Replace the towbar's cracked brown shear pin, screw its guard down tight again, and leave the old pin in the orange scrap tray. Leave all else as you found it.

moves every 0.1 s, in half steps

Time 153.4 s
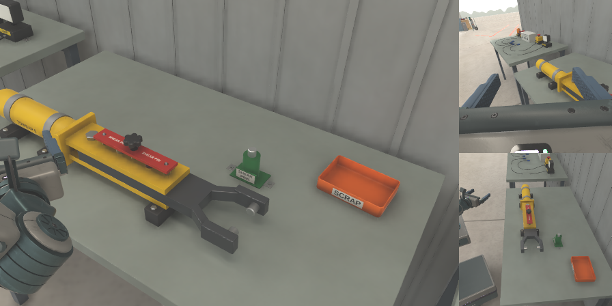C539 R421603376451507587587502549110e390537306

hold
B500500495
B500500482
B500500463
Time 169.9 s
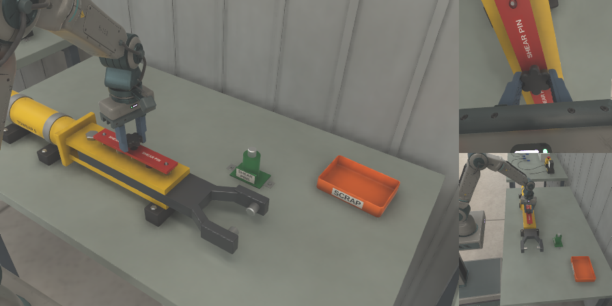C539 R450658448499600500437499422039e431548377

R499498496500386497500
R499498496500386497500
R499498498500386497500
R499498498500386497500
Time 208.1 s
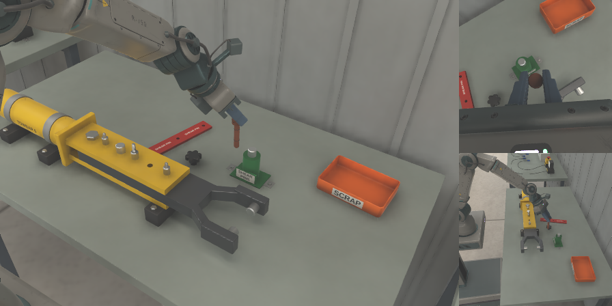C539 R514636444553580528547500412021e434545368

R636508503500512497500
R637508504500512497500
R636508506502512496500
R636508506502512496500
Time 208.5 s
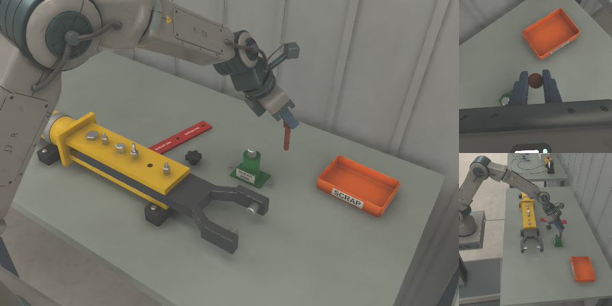C539 R542638445556579523539499408021e450555374

R632506504502512496500
R627506505502512496500
R605506506502510496500
R578504505503508497500
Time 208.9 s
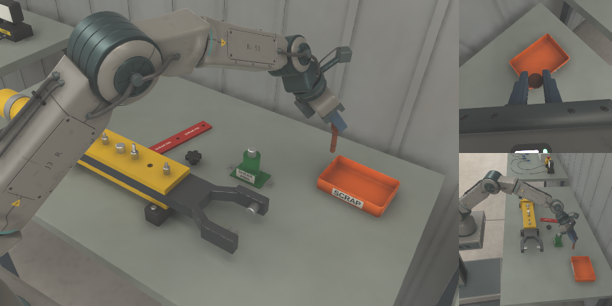C539 R567640445559578519531499405021e466570379

R541502502502504499500
hold
hold
R498498501
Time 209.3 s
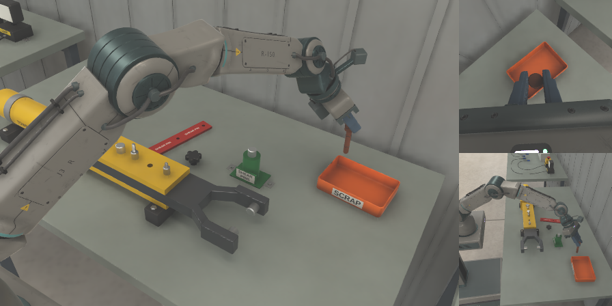C539 R572640445560578519530500405021e470574380

R504502502500500497507
R521520506502504493500
R542540512504508486500
R565566518504512481500
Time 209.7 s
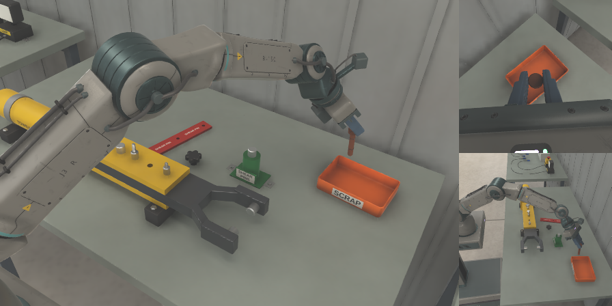C539 R576644446564575518527500404021e471578383

R581580521505514475500
R585588523507514471500
R581586521508514472500
R555576516504510481500
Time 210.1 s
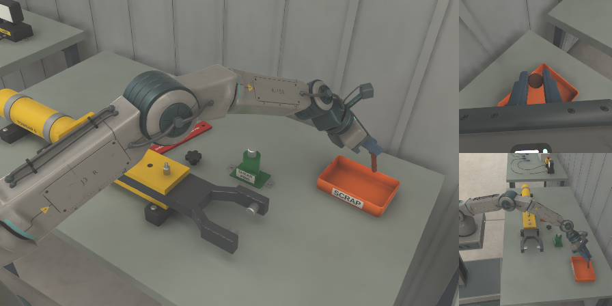C539 R592661450578561514518500402021e476600395

R531568508502506490500
R501554502500502497500
R482546497500500506500
R465538496499500511500
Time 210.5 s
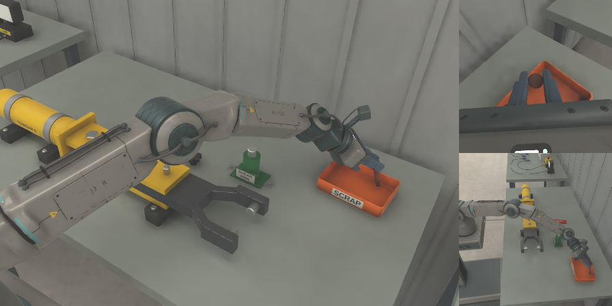C539 R594673451580559512515500401021e477610398

R457538492499500517500
R456550495497500521500
R464550494495500522500
R472550495497500521500
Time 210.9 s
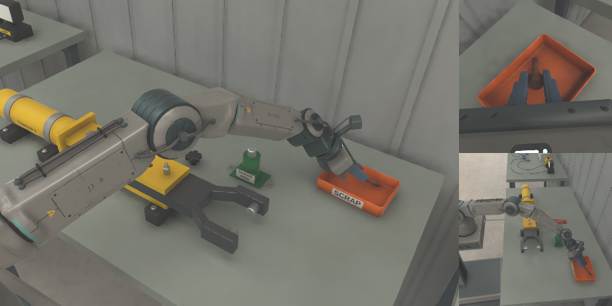C539 R586682450572569511515500401021e477607397

R481546496497500518500
R492530499
R497512500
hold
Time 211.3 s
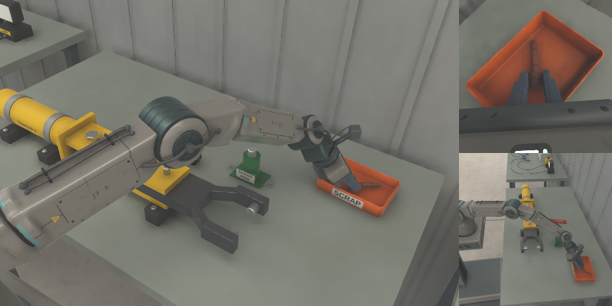C539 R584688450566574510515500401021e479610396

hold
R500500500500500500515
R500498500
hold
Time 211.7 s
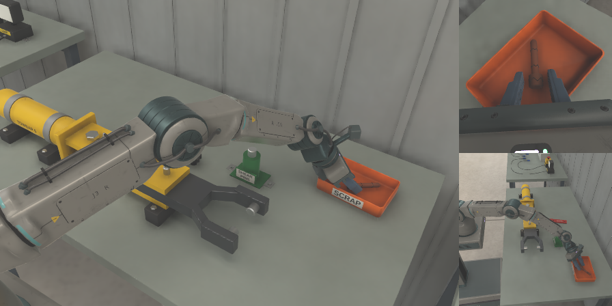C539 R584688450566574510515500401036e479610396

hold
hold
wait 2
R498472501
R498440501
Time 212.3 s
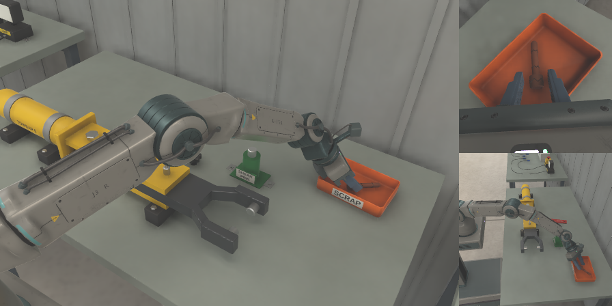C539 R584685450566574510515500401036e479609396

R500408500
R497398500500500500517
R484390503498498501500
R461392507500496503500
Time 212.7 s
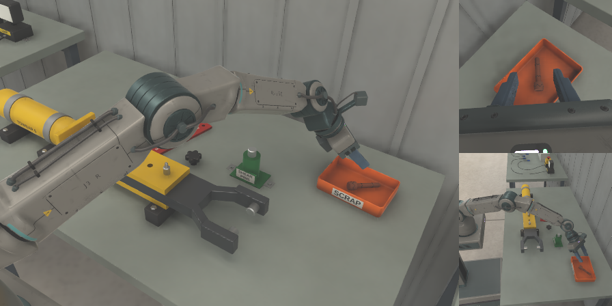C539 R582664450566574510516499401053e477597392

R425420514498492504500
R393458519498490507500
R373488523498488507500
R370500523498486507500
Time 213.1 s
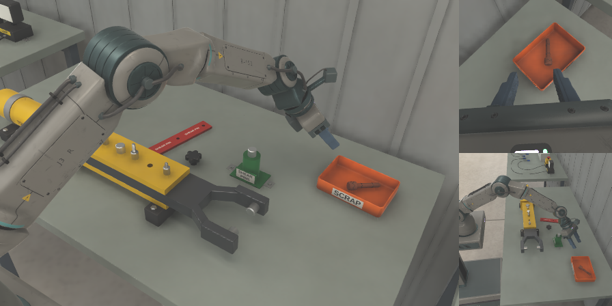C539 R560655454562577515523499403053e465578391

R370506523498486507500
R372508525499486508500
R373508523498488510500
R379506521496488508500
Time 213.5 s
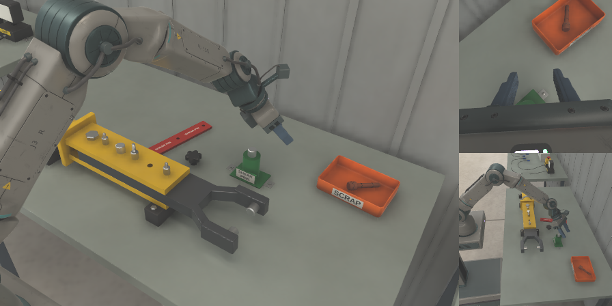C539 R534657460556580519533500405053e452566390

R401506519497490505500
R426504515498492504500
R461504507
hold
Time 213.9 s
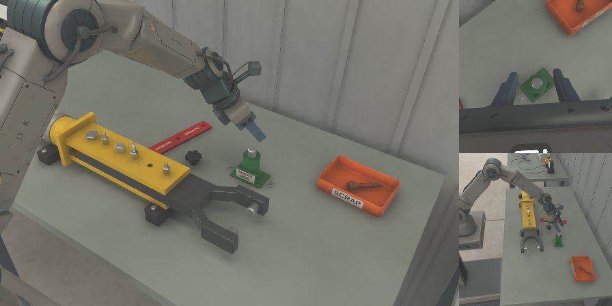C539 R521657462554581521537500407053e444561390

hold
hold
hold
R501522502500500500483
